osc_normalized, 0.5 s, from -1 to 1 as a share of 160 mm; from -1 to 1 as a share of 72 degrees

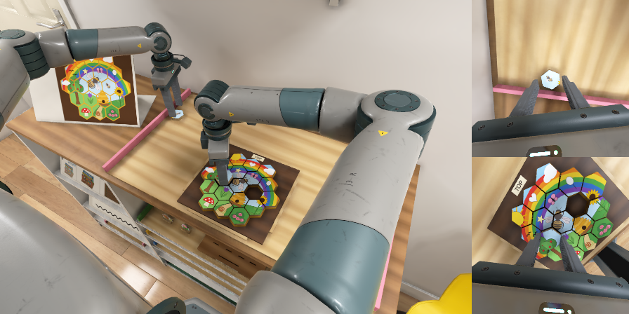R 502 46 53, 0 0 -100, -87 -50 0, 45. L 682 359 50, 0 0 -100, -96 -29 0, 56. Base. Camera 120 -238 674, 55 35 -76, 49 -87 -4

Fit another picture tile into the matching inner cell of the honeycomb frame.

[-0.001, 0.002, -0.068, 0.000, 0.000, 0.000, 0.46, -0.009, 0.006, -0.082, 0.000, 0.000, 0.000, 0.13, 0.000, 0.000, 0.000]
